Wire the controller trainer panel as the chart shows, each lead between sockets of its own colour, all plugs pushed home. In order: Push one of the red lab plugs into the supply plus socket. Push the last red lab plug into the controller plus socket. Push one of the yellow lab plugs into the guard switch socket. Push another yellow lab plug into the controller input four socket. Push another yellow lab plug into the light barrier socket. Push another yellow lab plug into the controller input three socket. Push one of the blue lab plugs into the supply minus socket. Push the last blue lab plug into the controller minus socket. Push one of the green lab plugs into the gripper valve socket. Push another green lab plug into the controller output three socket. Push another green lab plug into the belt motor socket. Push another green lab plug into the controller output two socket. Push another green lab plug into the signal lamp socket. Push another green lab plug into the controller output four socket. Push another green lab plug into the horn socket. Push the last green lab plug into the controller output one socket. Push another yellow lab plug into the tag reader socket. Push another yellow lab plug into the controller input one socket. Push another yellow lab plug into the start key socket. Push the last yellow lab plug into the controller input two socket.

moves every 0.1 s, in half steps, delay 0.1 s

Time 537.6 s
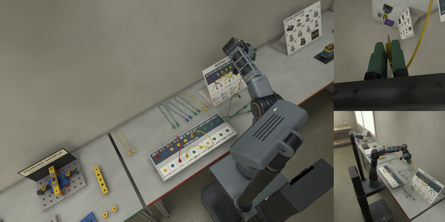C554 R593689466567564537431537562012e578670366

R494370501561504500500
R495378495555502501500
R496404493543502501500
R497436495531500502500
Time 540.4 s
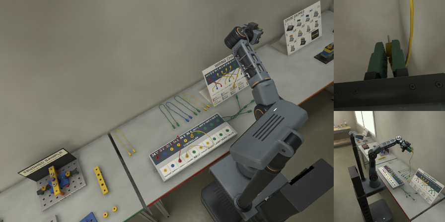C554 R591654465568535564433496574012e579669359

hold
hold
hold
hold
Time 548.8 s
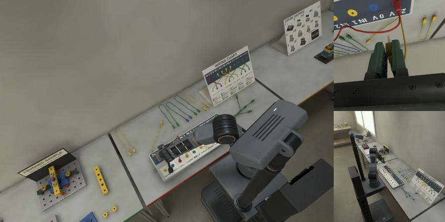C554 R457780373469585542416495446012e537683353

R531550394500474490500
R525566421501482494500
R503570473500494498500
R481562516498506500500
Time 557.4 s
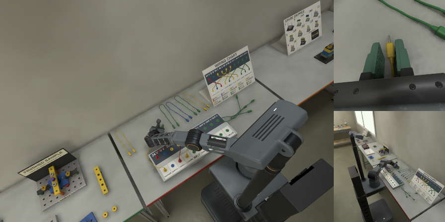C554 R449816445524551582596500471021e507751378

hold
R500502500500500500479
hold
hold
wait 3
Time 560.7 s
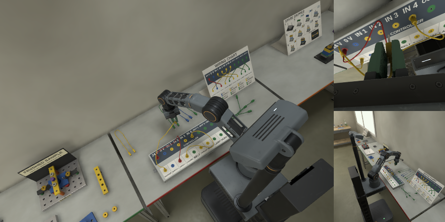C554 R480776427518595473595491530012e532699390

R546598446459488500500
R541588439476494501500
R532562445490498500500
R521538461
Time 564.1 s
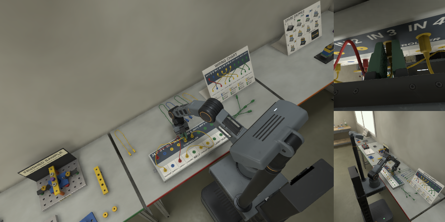C554 R491806412520584450592501539012e529709396

R500500500
hold
R498492502502500502508
R495478513
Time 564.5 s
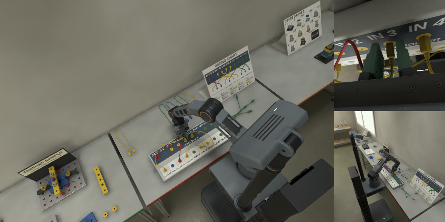C554 R491806412520585450592501539024e529709396

R488452523
R486418531
R488400529
R497406513
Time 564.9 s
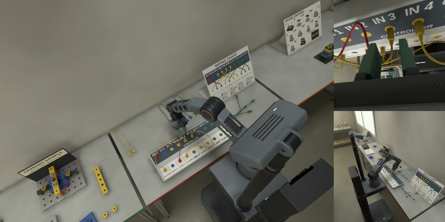C554 R488794418519585451592501539032e531706395

R505426495500500500528
R511442482
R511452475
R511458475
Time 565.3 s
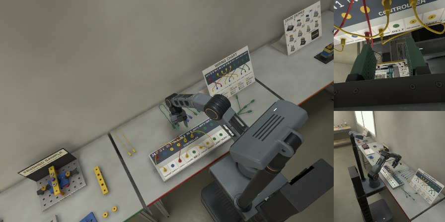C554 R489779416519585452592501539054e535698392

R508466480
R504480489
R501492496
hold
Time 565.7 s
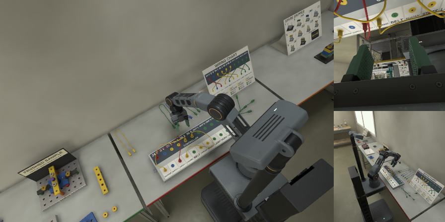C554 R491773413519585451592501539060e538692388

hold
hold
B507500500
B521500500
B537500500
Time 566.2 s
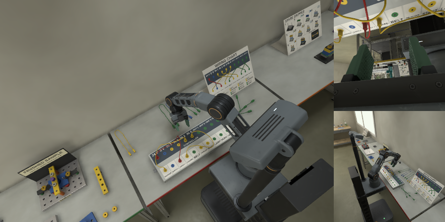C554 R490773413519585452592501539060e538692389

B548500501
B553500501
B552500501
B544500501
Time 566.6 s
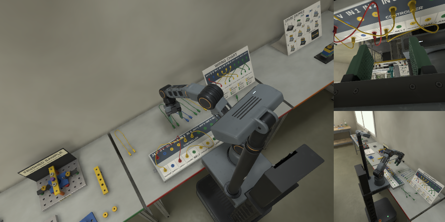C554 R480773431519585451592501539060e529692404

B529500500
B513500500
hold
hold
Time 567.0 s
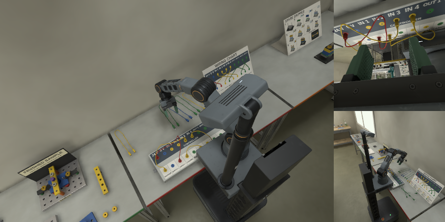C554 R474773440519585451592501539060e522692416

hold
hold
R502500502502502498500
R505502503503506495500
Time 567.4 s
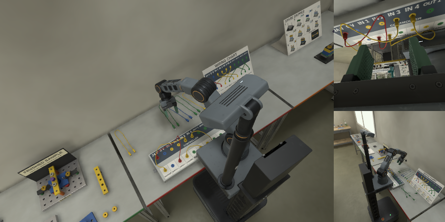C554 R474773440519585451592501539060e522692416

R507506507507514486500
R512510510512524479500
R515514513517530472500
R519514514520534469500
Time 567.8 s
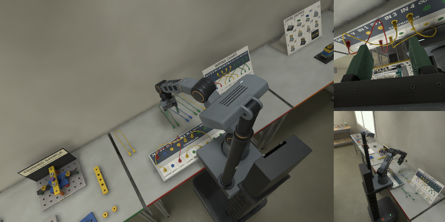C554 R476774441523586454596489527060e522693416

R520514516522536469500
R520514516522536469500
R520516516522536467500
R520516516522538467500
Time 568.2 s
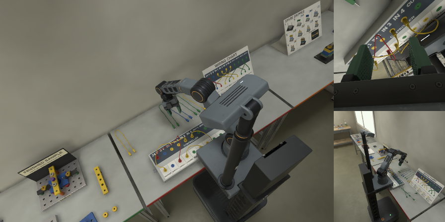C554 R480777445532586460593465498060e521694417

R520514516522538469500
R522512516522538469500
R522514516524536467500
R520514516524536467500
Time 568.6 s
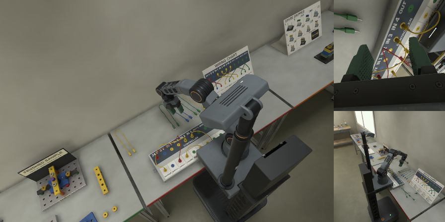C554 R485781448541583463578447466060e520696418

R519514514522538467500
R519512514522538469500
R520512516522536469500
R519512514522536469500
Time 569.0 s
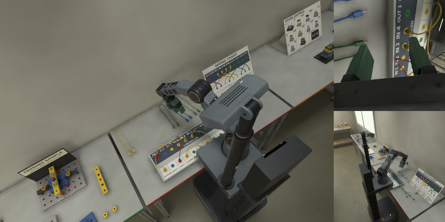C554 R489783451550579464551439439060e518700421

R519514514524538467500
R519514514524538467500
R519512514522538467500
R519512514522536469500
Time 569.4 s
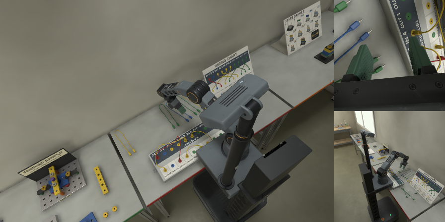C554 R493786454558572461517443420060e516705424

R519512512522536469500
R519514512522538469500
R519514512522538469500
R519514512522538467500
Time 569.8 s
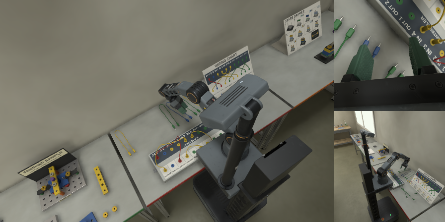C554 R497789457562564455482456412060e516711428

R517512513522538467500
R517514513522536467500
R519518512522534469500
R517524511520534469500
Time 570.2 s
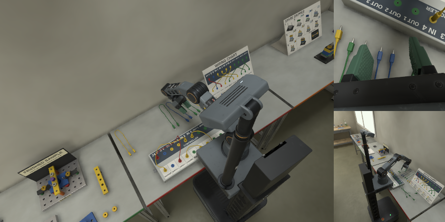C554 R501792460563557448450478416060e516717433

R514536509517530474500
R512548508514522479500
R507546505509514486500
R504538501
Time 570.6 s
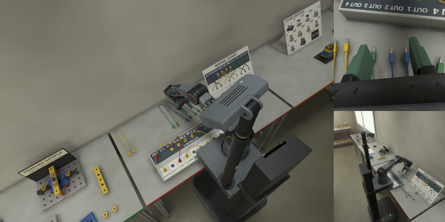C554 R503800462562552442432498426060e517725437

R502522500
R500508500500500500500
hold
hold
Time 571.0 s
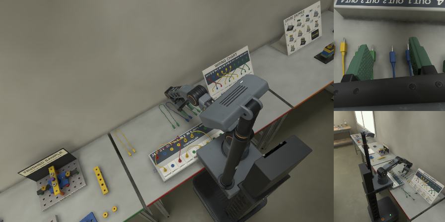C554 R503804462562551441431500428060e516729438

R502512500500502500461
R502526502
R501534504500504500500
R500534502
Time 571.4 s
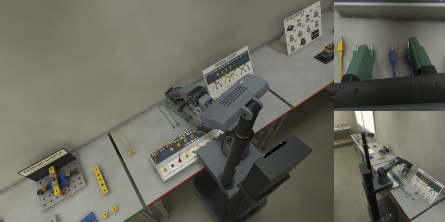C554 R504807462562551440430500428059e516731439

R500534500
R500534500
R500528500
R500520500
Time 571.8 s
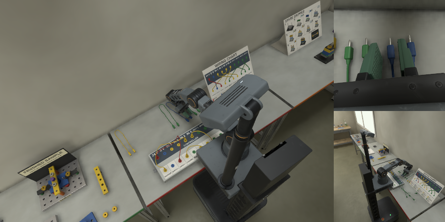C554 R504814462561551440429500429024e516738440

R500510500
hold
hold
R500502500
R500504500500502500479
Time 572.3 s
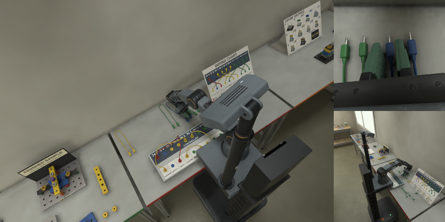C554 R504816462561551440429500429021e516740440

R500504500
hold
hold
hold
